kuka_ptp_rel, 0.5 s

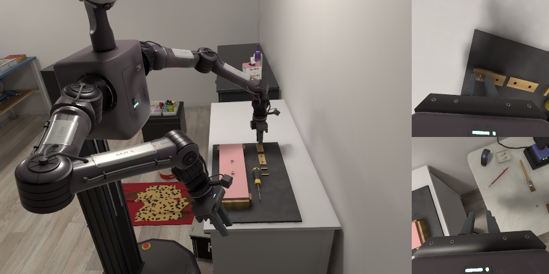R joints 73 77 -86 125 -64 -33 -40, 455 -305 223, 45 -8 -89, -17 -99 0, 26. L joints 72 46 -109 47 -57 11 -65, 531 459 45, 0 0 -100, 31 -95 0, 20. Torso joints 809. Base. Camera 551 -907 863, -18 85 -50, 98 17 -7

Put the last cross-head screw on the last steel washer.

L: PTP_REL {A1 0.02, A2 0.21, A3 0.07, A4 0.40, A5 0.01, A6 -0.19, A7 0.11}
L: GRIP(6.5)
